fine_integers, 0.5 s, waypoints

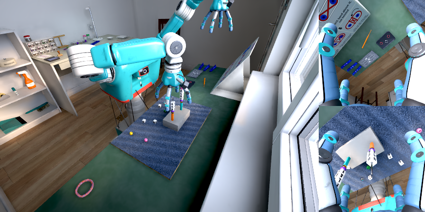R 510 -250 169, 0 0 -100, -97 -23 0, 126, tips 0 -70 123, 70 0 123, 0 69 123, -69 0 123. L 522 162 368, 0 0 -100, 0 -100 0, 126, tips 0 73 123, 73 0 123, 0 -73 123, -73 0 123. Base. Camera 767 -691 514, -48 64 -60, 82 57 -5
51038,-25010,16852,-24650,19442,32,12585,0,-7010,12290,6963,0,12300,0,6915,12331,-6942,0,12331,52181,16223,36826,31413,3,-8,12610,0,7272,12312,7281,0,12308,0,-7281,12308,-7280,0,12308,0,0,0

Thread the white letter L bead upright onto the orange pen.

50780,-19284,24107,-26638,16573,48,12572,0,-7023,12284,6985,0,12294,0,6861,12307,-6880,0,12310,52161,16236,36842,31411,3,12,12610,0,7273,12311,7281,0,12307,0,-7280,12308,-7280,0,12308,-4,0,0
